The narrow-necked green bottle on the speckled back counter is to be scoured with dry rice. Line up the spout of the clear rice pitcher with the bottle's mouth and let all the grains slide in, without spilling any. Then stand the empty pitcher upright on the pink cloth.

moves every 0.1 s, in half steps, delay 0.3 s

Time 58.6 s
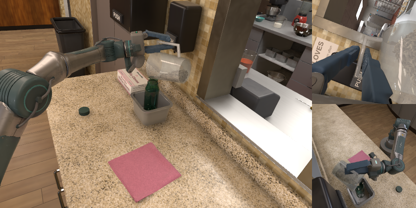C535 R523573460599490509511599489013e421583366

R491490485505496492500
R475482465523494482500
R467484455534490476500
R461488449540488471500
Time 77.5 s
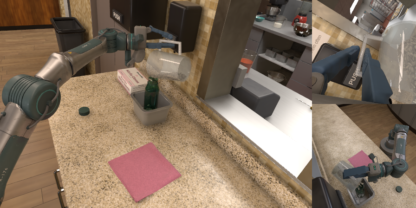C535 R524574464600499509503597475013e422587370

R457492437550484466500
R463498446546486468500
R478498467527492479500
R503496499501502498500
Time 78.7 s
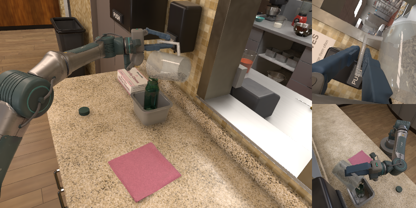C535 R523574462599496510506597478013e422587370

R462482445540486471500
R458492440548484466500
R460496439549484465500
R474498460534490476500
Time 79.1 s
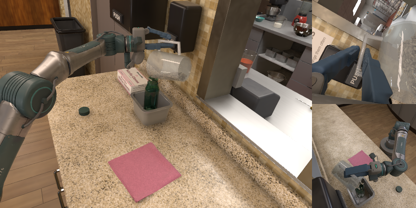C535 R520572459598486513515598488013e418577361

R494496487511498493500
R520494525481510514500
R539496551457516530500
R543500558450516534500
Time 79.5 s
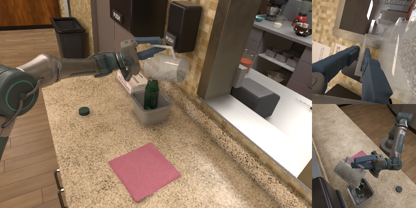C535 R513572450592464516533593516013e416572355

R538504552451514533500
R529506537463510524500
R513502517480504513500
R494494491502498497500
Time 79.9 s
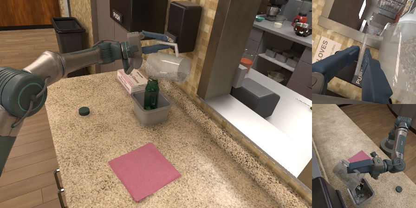C535 R521573459599488512514598487013e420582366

R475484465522492481500
R463482450537488471500
R459488441545484467500
R459494438551484464500
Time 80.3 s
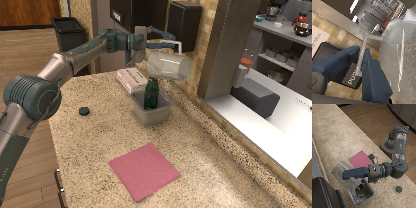C535 R523574462599494510508597479013e420582366

R469498452539488472500
hold
R513494513490506508500
R535494546464514527500
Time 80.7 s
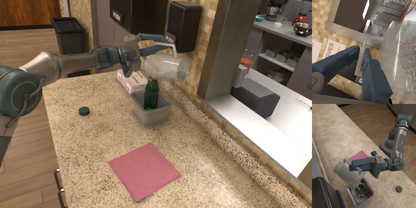C535 R514572451593467516531594512013e416572355

R543498558451516535500
R539504553451514533500
R533506542458512528500
R518502523473506516500
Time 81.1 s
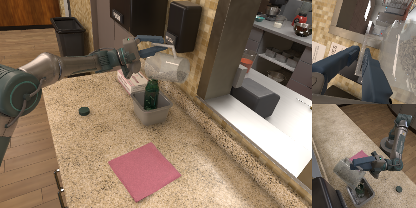C535 R518572456597478513522598499013e418578362

R501496503494500501500
R479486473517494485500
R466484452532488475500
R458486443544484468500
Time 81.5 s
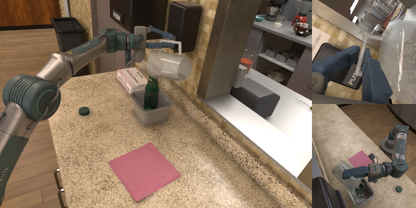C535 R524574464600498509504597474013e422587370

R458492435550484466500
R465498447545486470500
R480498471526492481500
R505496503497504501500
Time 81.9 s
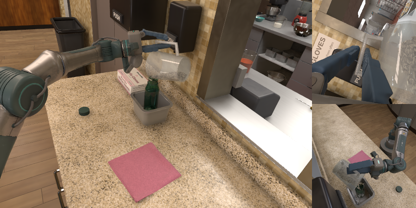C535 R517572455596477515524597500013e417574357

R529496537470514521500
R534496548461514528500
R518494531475506517500
hold
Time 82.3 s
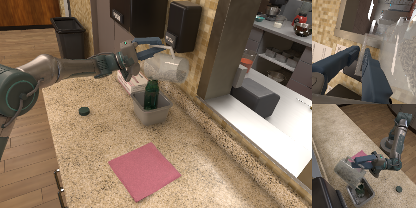C535 R514572452594468515531595510013e417574358

R499492494
hold
hold
hold
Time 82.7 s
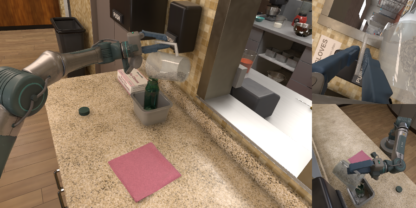C535 R518572457597481514520598495013e418577361

hold
hold
hold
hold
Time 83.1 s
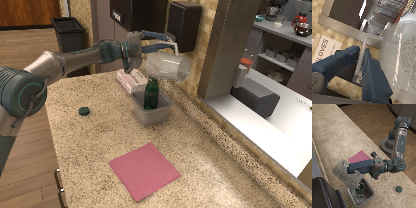C535 R518572457597481514520598495013e418577361

hold
hold
hold
hold
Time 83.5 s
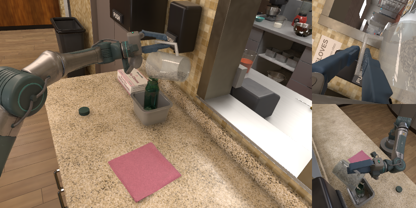C535 R518572457597481514520598495013e418577361

hold
R515504517478504517500
R529510537457508530500
R522508533465506525500
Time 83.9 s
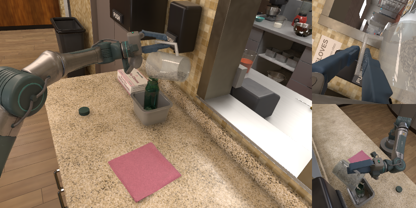C535 R518572457597481514520598495013e418577361

R504502509487500506500
R483484475514494485500
R467478451533488474500
R458484440544484468500
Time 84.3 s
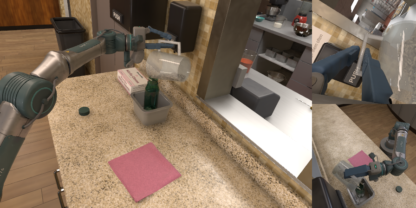C535 R523575463599499512504597475013e421584368

R455494436551482464500
R463498446546486468500
R480498471526492481500
R505494503497504501500
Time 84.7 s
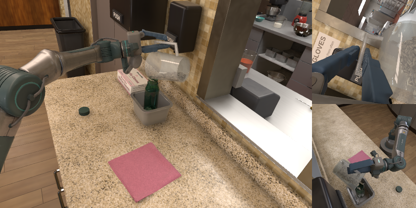C535 R516572454596477518523597499013e416572355

R530494535470514521500
R543496556452518534500
R543500558449516536500
R535504549454512532500
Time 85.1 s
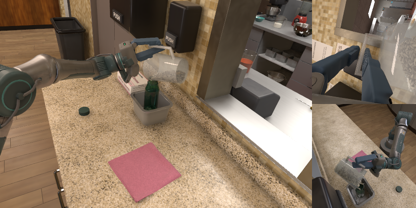C535 R513573451593468518531595511013e416573356

R520504529471506520500
R502498504491500504500
R481488474516494486500
R467480451535488475500
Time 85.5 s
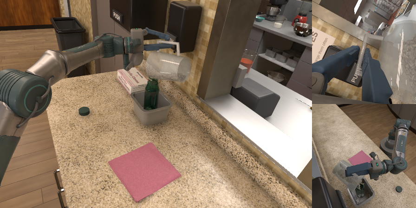C535 R522574462599498512505597476013e421584368

R458484440546484468500
R456494434552484462500
R464500449544486468500
R481500474523492482500
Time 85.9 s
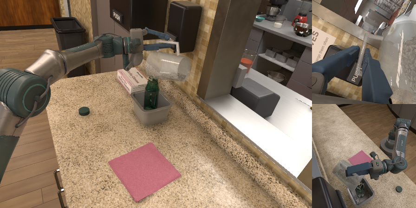C535 R518572457597484517518598491013e417574357

R508494505495504504500
R532494539466514524500
R542496557452518534500
R543502558449518536500
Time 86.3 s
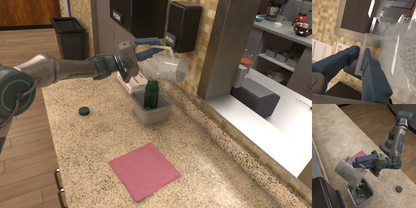C535 R512573450591464519534593516013e416571354

R535506549455514530500
R521502527472506518500
R499496502493498503500
R479486470519492486500
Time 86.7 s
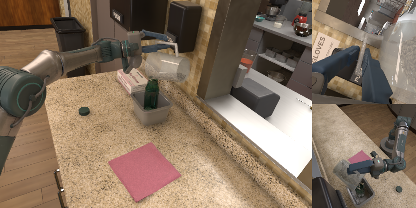C535 R521573460599492513510598482013e420582366

R464482449536488473500
R458488440548484466500
R456494434552482462500
R467498451543486470500
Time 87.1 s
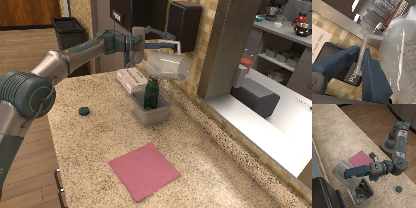C535 R520573460598490515512598483013e418577360

hold
R511496512491506506500
R533496542463516524500
R542496557452518534500
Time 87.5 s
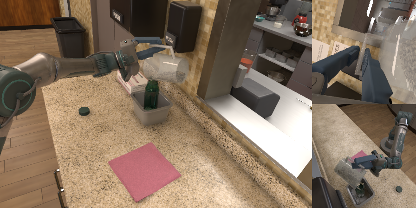C535 R512572450591464520533593516013e416571353

R540500556451516535500
R535506546457512530500
R520502525472506518500
R502496501494498501500
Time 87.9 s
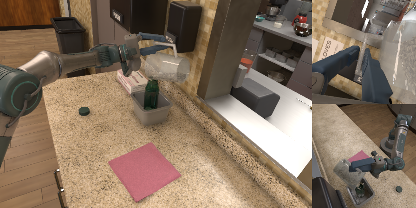C535 R519573458598485515516598490013e419579363

R479484470518492483500
R463482450536488473500
R456488439546484468500
R456496434552482462500
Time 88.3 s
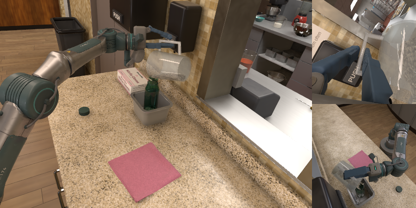C535 R522574463599496513507597477013e419581364

R467498448541486469500
R484498476521494485500
R511494512493506507500
R533496545465516525500
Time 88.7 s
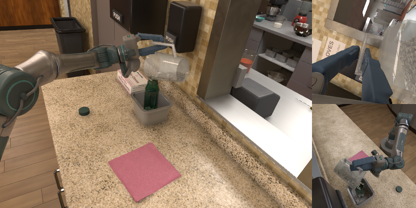C535 R513573451592467520531594511013e416571353

R542496557451518533500
R540502556450516534500
R535504546457512530500
R519502526474506519500
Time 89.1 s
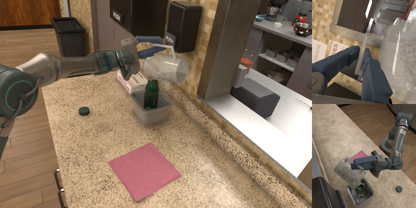C535 R516572455596477517523597499013e417576359

R500496500494498501500
R480486468518492483500
R466482450536488473500
R458486440546484468500
